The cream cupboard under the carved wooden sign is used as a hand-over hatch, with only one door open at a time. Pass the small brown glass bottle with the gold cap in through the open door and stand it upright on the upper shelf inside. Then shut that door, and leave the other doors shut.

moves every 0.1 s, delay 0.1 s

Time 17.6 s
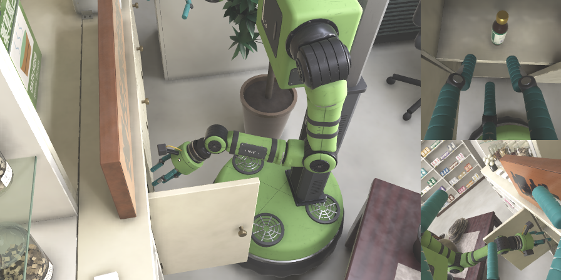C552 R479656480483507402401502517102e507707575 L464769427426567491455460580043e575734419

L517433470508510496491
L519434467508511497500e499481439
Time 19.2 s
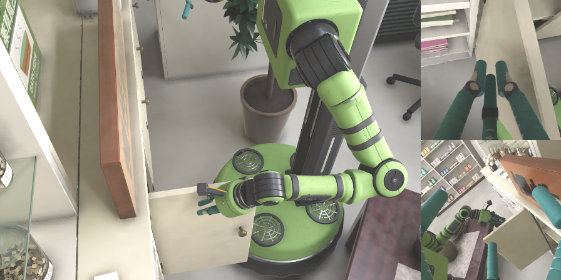C552 R479656480483507402401502517102e507707575 L497748390437575520471453583014e602712389

L493502541500501501500
L488501547500501502500e491519519
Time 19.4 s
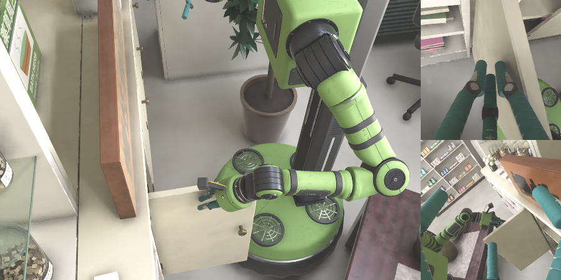C552 R479656480483507402401502517102e507707575 L497749395437575520471453583014e602713391

L483500548499501502500e484523521
L477499548499501503500e477527524
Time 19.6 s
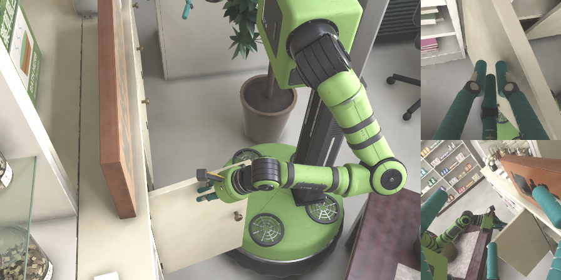C552 R479656480483507402401502517102e507707575 L496749400436575520472453584014e602715392

L472499546e471528523
L467499542499502503500e464528522
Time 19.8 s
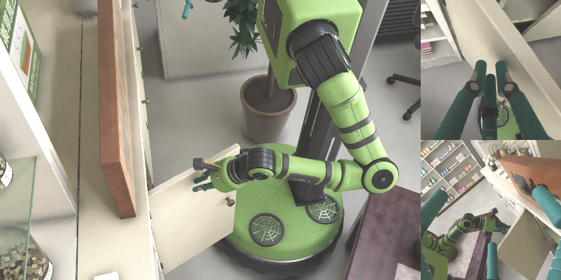C552 R479656480483507402401502517102e506707575 L492749410435574520473453584014e596721398

L463499539e459527521
L459500534500502502500e455524519
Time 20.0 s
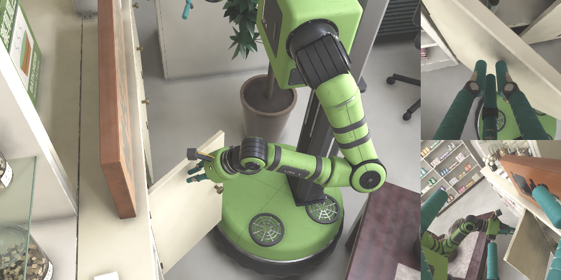C552 R479656480483507402401502517102e506707575 L488749415435573520474453584014e594723400

L456500529500501502500e453521517
L456500522500501503500e454517514
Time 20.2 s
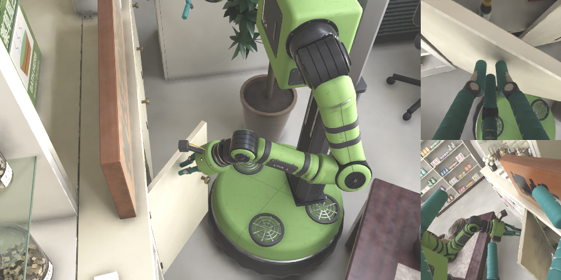C552 R479656480483507402401502517102e506707575 L482749421434572520475453585014e587728403

L459500517e458513511
L463499511499501502500e463509508
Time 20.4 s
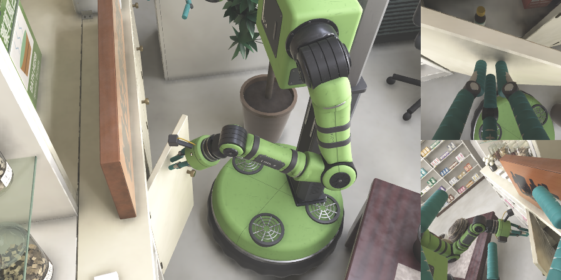C552 R479656480483507402401502517102e507707575 L475749425433572521476453585014e579731406

L467499508499501502500
L472499505
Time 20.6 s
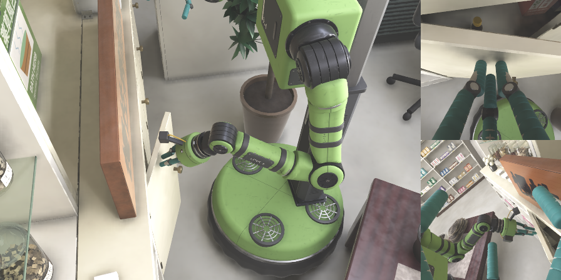C552 R479656480483507402401502517102e506707575 L468749428432571520477453585014e571733408

L476500503
L481500501500501501500
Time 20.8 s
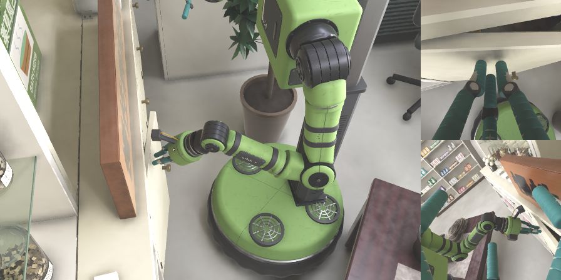C552 R479656480483507402401502517102e506707575 L464749428432570521478453586014e568733408

L484500500
hold
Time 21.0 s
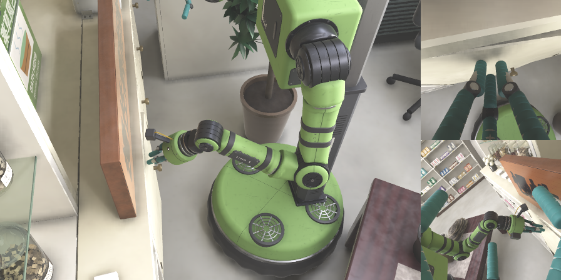C552 R479656480483507402401502517102e506707575 L461749429432570521478453586014e565733408

hold
hold
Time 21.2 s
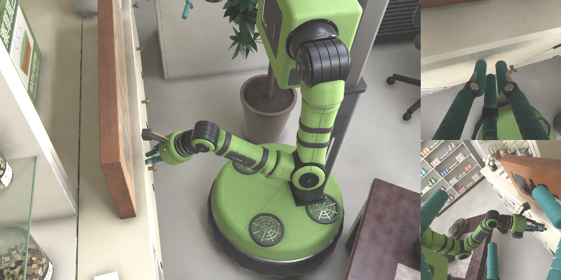C552 R479656480483507402401502517102e506707575 L459749429432570521479453586014e563733408

hold
hold
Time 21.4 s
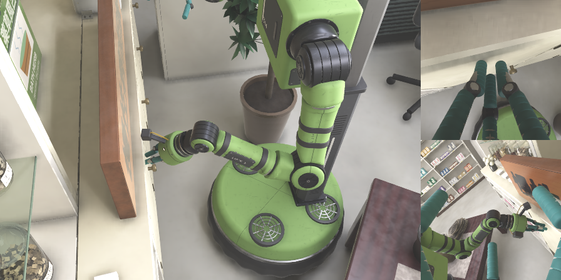C552 R479656480483507402401502517102e506707575 L459749429432570521479453586014e563733408

L510499502500500501503e512501503
L523498504500500501540e525500504
L538498506500500501540e539498504
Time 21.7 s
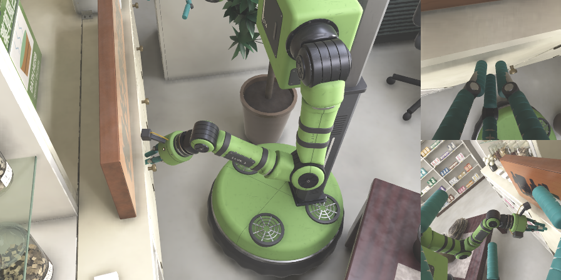C552 R479656480483507402401502517102e506707575 L459749429432570521479453586015e563733408

L547497507500500500540e547495503
L548497507500501500540e548492502
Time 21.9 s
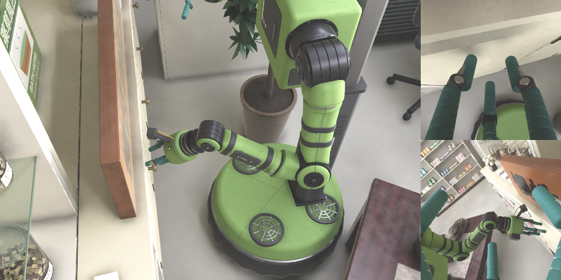C552 R479656480483507402401502517102e506707575 L466749430431569521479453586063e572733409

L543498507500501500532
L530499505
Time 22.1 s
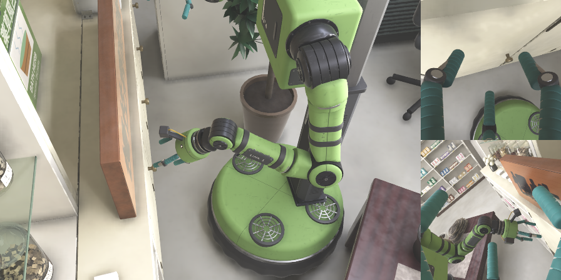C552 R479656480483507402401502517102e506707575 L474748431431569521479453586090e580731409

hold
hold
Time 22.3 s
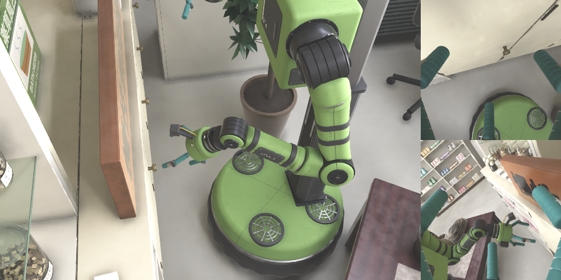C552 R479656480483507402401502517102e506707575 L478748431431569522480453586102e583731409

hold
hold
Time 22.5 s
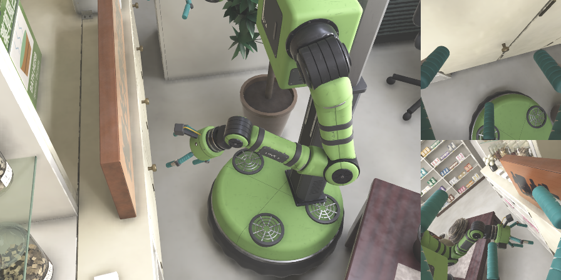C552 R479656480483507402401502517102e506707575 L479748432431569522480453586102e584730409

hold
hold
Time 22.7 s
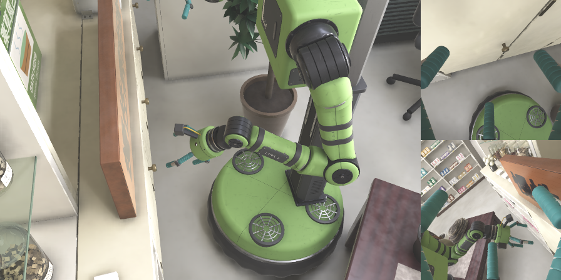C552 R479656480483507402401502517102e506707575 L479748432431569522480453586102e584730409

hold
L500500500
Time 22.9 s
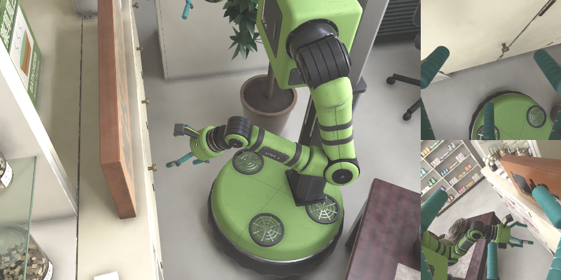C552 R479656480483507402401502517102e506707575 L479748432431569522480453586102e584730409

hold
hold
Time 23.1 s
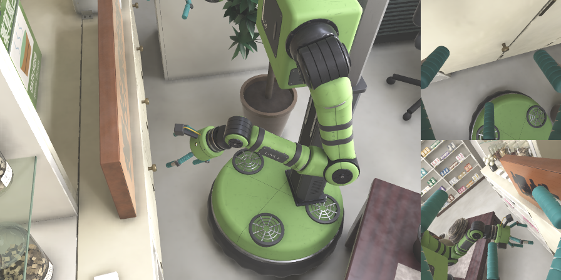C552 R479656480483507402401502517102e506707575 L479748432431569522480453586102e584730409

hold
hold
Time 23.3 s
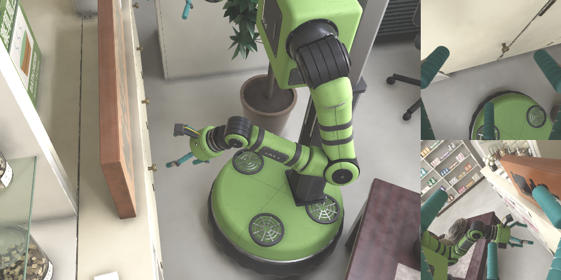C552 R479656480483507402401502517102e506707575 L479748432431569522480453586102e584730409

done
